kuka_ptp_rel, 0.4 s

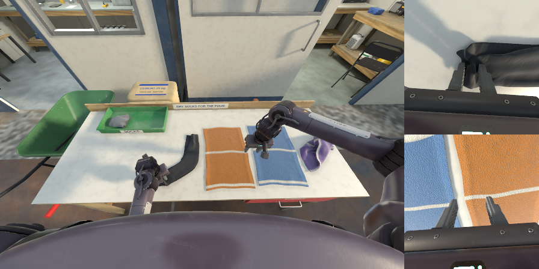R joints 66 56 -83 101 -76 -19 134, 462 -256 961, 9 0 -100, 4 100 1, 50. L joints -20 -5 1 108 12 -85 -164, 351 213 835, 3 -6 -100, 51 -86 7, 23. Torso joints 869. Base. Head 0 54. Camera 126 -2 1570, 58 0 -81, 0 -100 0

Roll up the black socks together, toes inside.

L: PTP_REL {A1 -0.29, A2 -1.45, A3 1.25, A4 0.27, A5 -0.76, A6 0.45, A7 -0.98}
L: GRIP(13.2)
